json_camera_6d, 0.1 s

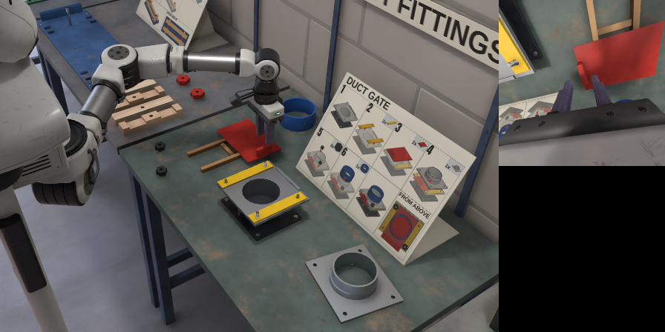R 42 -85 1556, -1 76 65, -51 -56 65, 36. Base. Camera 1030, 1 -76 -65
{"arm": {"position": [0.042, -0.085, 1.556], "rotation": [-0.858, 0.327, -0.397, -0.514, -0.558, 0.652], "gripper": 0.036}, "base": [0.000, 0.000, 0.000]}

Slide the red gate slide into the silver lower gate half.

{"arm": {"position": [0.042, -0.079, 1.562], "rotation": [-0.844, 0.346, -0.409, -0.536, -0.550, 0.641], "gripper": 0.036}, "base": [0.000, 0.000, 0.000]}
